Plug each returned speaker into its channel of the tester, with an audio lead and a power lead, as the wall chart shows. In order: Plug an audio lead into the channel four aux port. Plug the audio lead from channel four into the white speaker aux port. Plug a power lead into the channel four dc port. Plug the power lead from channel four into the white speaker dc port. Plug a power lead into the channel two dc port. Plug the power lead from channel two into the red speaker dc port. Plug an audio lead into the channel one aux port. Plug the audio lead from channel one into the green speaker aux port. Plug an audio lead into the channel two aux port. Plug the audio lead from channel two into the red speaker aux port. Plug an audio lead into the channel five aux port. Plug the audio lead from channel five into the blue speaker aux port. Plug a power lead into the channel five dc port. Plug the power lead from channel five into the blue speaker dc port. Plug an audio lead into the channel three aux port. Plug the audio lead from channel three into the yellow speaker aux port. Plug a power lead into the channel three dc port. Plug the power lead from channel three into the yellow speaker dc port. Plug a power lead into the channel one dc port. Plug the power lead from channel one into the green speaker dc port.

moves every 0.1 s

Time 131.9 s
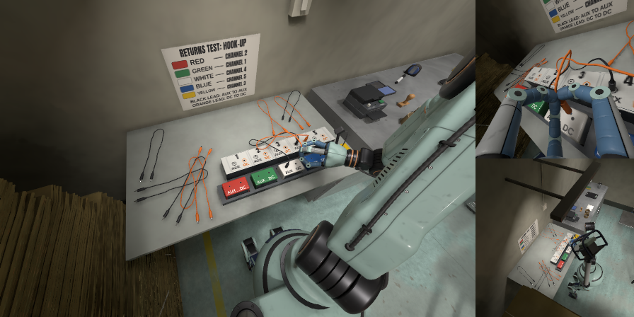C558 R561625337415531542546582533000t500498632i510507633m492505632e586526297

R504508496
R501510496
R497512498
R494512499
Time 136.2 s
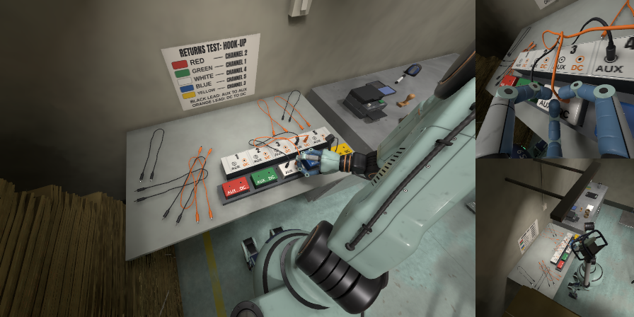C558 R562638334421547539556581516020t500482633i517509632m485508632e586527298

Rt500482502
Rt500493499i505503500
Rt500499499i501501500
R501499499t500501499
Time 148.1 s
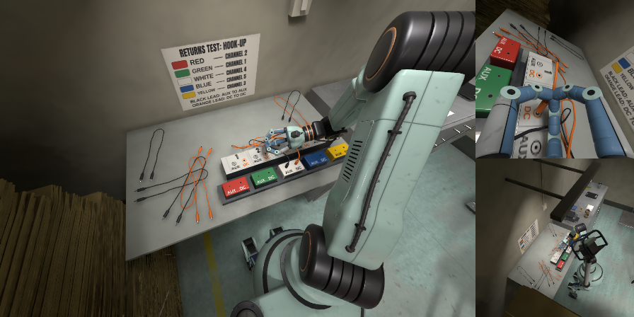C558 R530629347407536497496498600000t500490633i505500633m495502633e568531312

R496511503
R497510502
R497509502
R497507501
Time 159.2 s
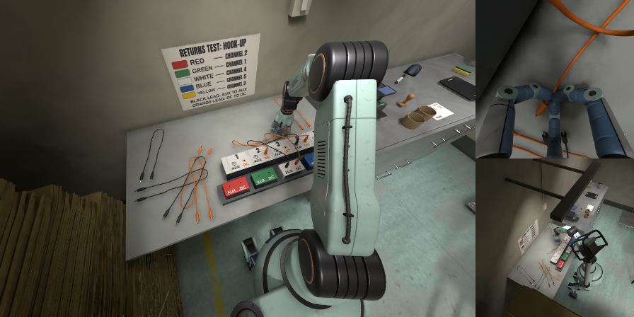C558 R559662392500600500448500585000t500488631i503502631m493504630e553545326

Rt500515490i480488481
hold
hold
Rt500515489
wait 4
R500499500
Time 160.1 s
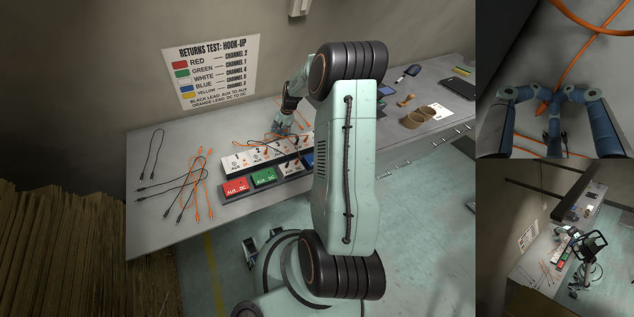C558 R559662392500600500448500585000t500488631i503502631m493504631e553545326

R500495500
R500491500t500514490i481489482m516491485
R500488500t500510493i486491488m512493490
R501486500t500507496i490494493m508496494
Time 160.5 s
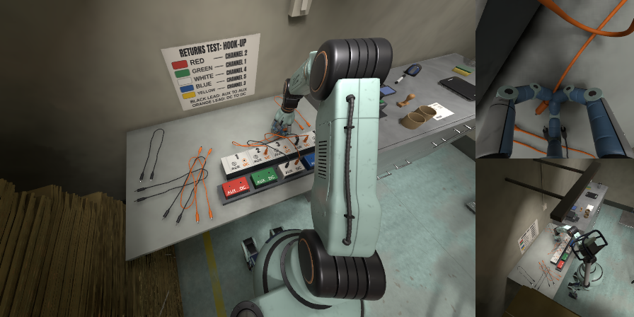C558 R559659391500600500448500585000t500488632i503502632m493504631e552543324

R501484500
R500484500
R500485500
R500490501
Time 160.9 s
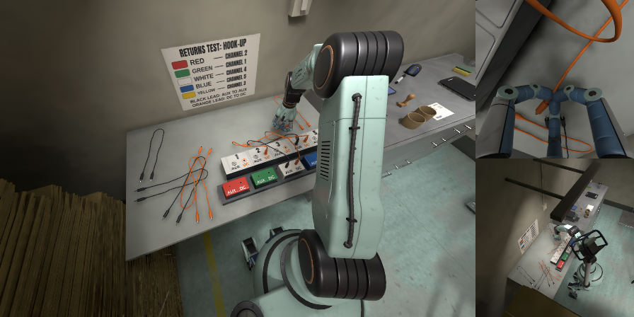C558 R559652392500600500448500585001t500488632i503503632m493504631e552539322

hold
hold
hold
hold
R500489500t500510494i487492489m511494491
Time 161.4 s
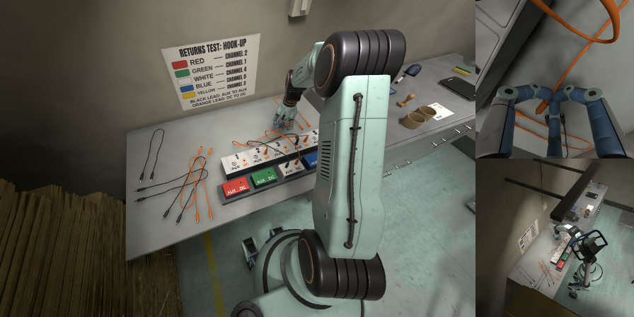C558 R559651392500600500448500585001t500488632i503503632m493504631e552539321

R500477500
R500468500
R500462500t500510493i486491488
R500456500
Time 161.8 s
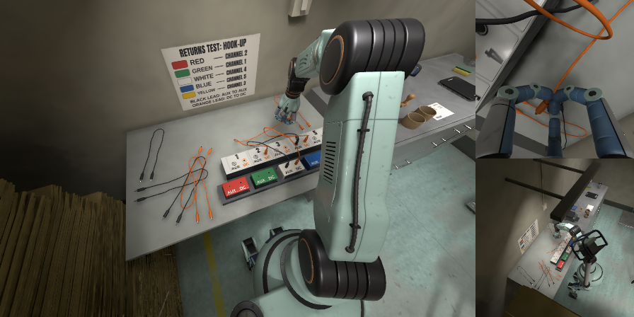C558 R559638392500600500448500585000t500488632i503503632m493504632e552534317

R500452500
R500450500t500512492i484490486m514492488
R500450500t500514490i481489482m517491485
R500455500t500516488i479487479m519489482
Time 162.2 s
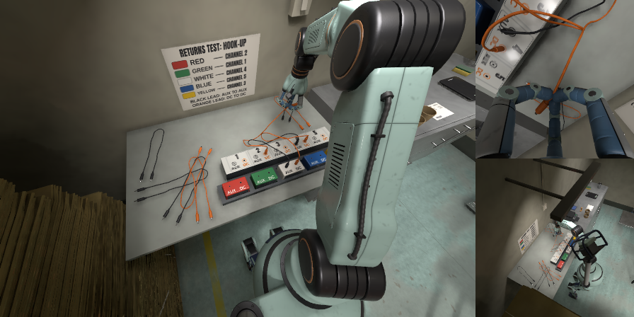C558 R559617392500600500448500585000t500488632i503503632m493504632e552527310

R500459501t500518486i477486476m521488479
R500467501t500519484i475485472m523487475
R500473500t500520483i474485470m524487474
R500485500t500519484i476485473m522488476
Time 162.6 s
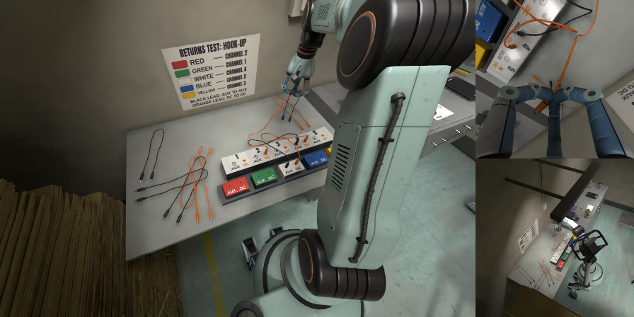C558 R559602392500600500448500585000t500489632i503502632m493503631e552525307

Rt500516488i479487479m519490482
Rt500510493i483491486m515493488
Rt500509494i486492489m512494491
Ri485491488
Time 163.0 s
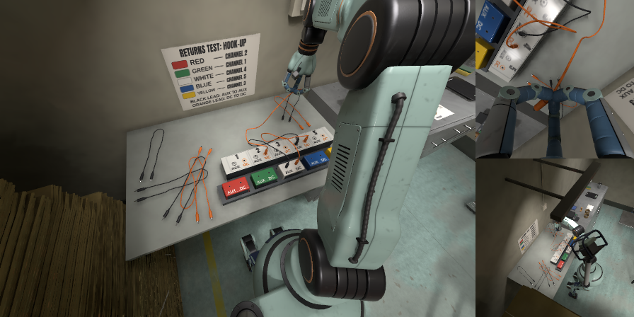C558 R559601392500600500448500585000t500489633i503502633m493503632e552525307

Ri485491487
Rt500511492 B498503500
B496508500
B493515500
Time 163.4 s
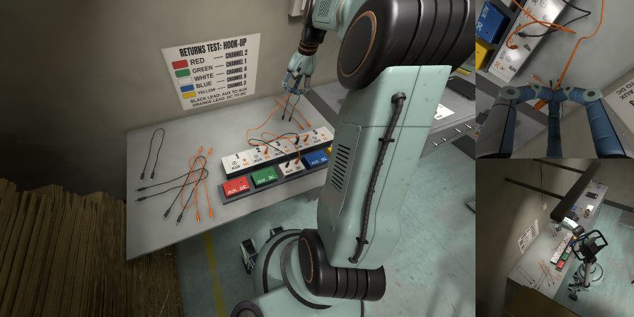C558 R559601391500600500448500585000t500489633i503502633m493503632e551525306

B489520500
B486525500
B484530500
B483533501
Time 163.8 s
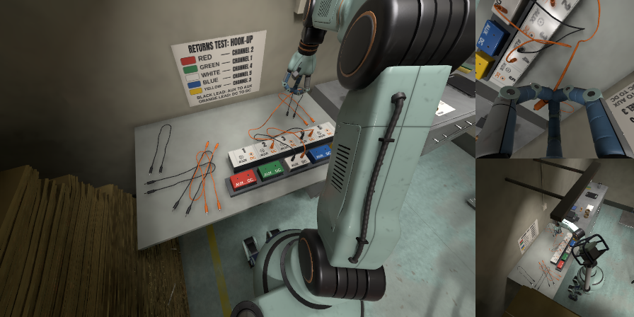C558 R559601392500600500448500585000t500489633i503502633m493503632e550525305

B482535501
B482535500
B481535500
B482534500
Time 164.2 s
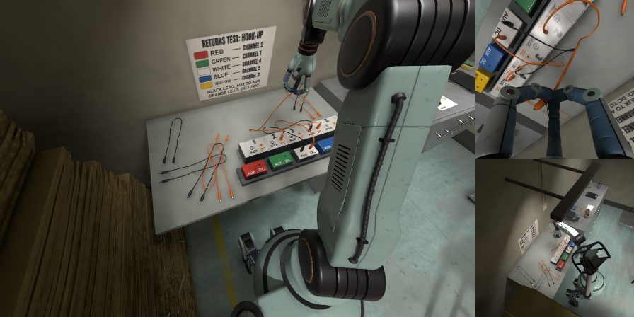C558 R559601392500600500448500585000t500489633i503502633m493503632e552525307

B483532500
R500500500 B485529500
B487525500
B489520500
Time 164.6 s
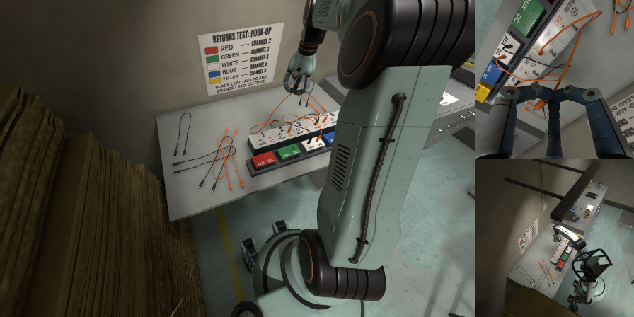C557 R559601392500600500448500585000t500489633i503502633m493503632e551525306

B492515500
B496509501
hold
hold
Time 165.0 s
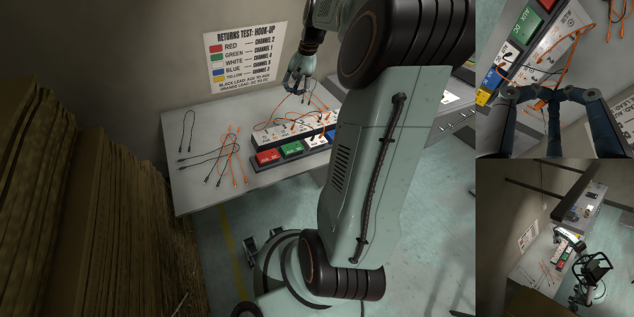C557 R559601392500600500448500585000t500489633i503502633m493503632e552525307

hold
hold
hold
hold
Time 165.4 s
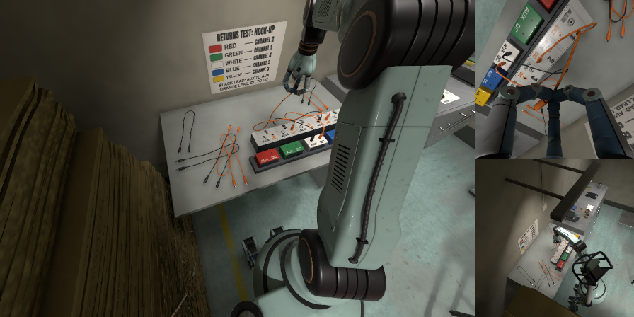C558 R559601392500600500448500585000t500489633i503502633m493503632e552525307

hold
R497500494500500502500
R493500487499500505500
R492499484499501509500
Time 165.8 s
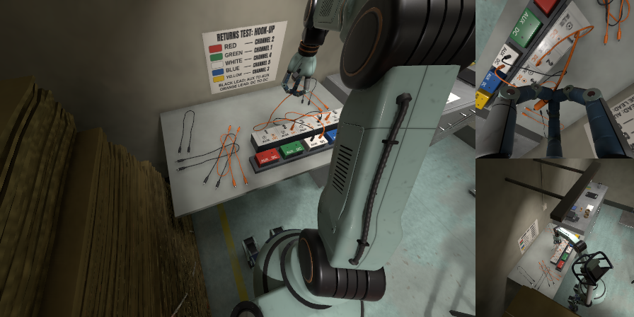C558 R557601389497600499448499585000t500489633i503502633m493503632e552523305

R492500483498502513500
R491501481497502516500t500512491i484490485m515493488
R490500479498502517500
R490500478498503518500t500514490i481489482m517491485
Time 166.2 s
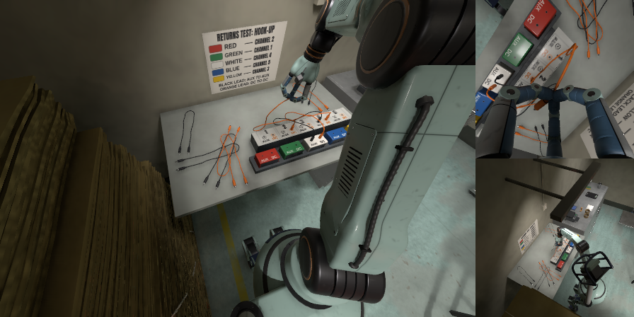C558 R553601381475597497452490587000t500489633i503502633m493503632e554520300

R490501478498504518500t500516488i479487479m519490482
R490502479498505518500t500518485i477486475m521489478
R490502479499506518500t500519484i475485472m523488476
R490503479499506518500t500518485i477486475m522489478
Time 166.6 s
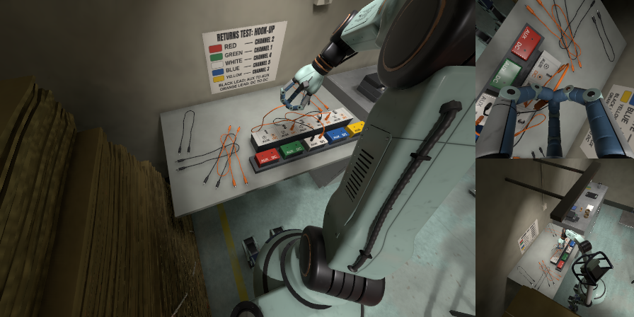C558 R548601373453588498461481590000t500490633i503502633m493503632e556517294

R490504479498506517500t500517486i477486476m521489479
R490506480498507517500t500514490i481488482m517491485
R491507480498508517500t500516488i479487479m519490482
R491508481498509516500t500513491i483489484m516492487
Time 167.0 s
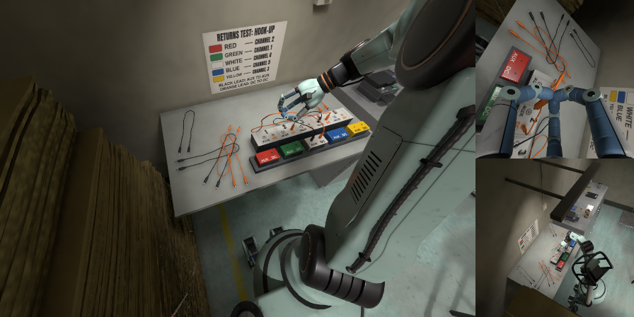C558 R542603363430572504478474594000t500490633i503503633m493503633e558515291

R491510482497510515500t500511492i485490487m514493489
R493512484497511515500
R494515486497511515500
R495517489496511514500i484490486
